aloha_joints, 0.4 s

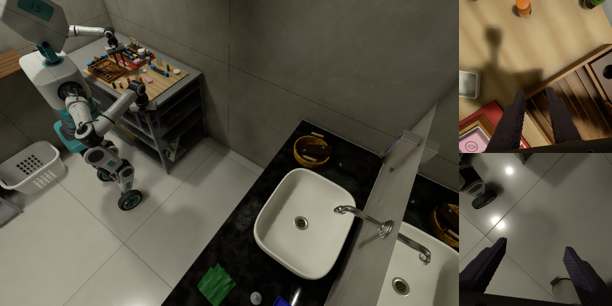R joints 73 105 -60 121 -79 100 -29, 278 -470 1033, 0 0 -100, 74 -67 0, 87. L joints 91 57 -99 89 -89 82 -71, 496 347 912, -1 0 -100, -97 23 1, 31. Torso joints 386. Base. Camera -34 -1420 2007, 42 43 -80, 73 -68 1
[1.596, 0.990, -1.731, 1.559, -1.550, 1.439, -1.237, 0.25, 1.280, 1.833, -1.045, 2.116, -1.375, 1.739, -0.512, 0.68, 0.386, 0.000, 0.000, 0.000]

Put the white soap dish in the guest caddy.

[1.533, 0.629, -1.694, 1.026, -1.524, 1.433, -1.708, 0.21, 1.281, 1.834, -1.046, 2.117, -1.374, 1.739, -0.512, 0.68, 0.386, 0.000, 0.000, 0.000]
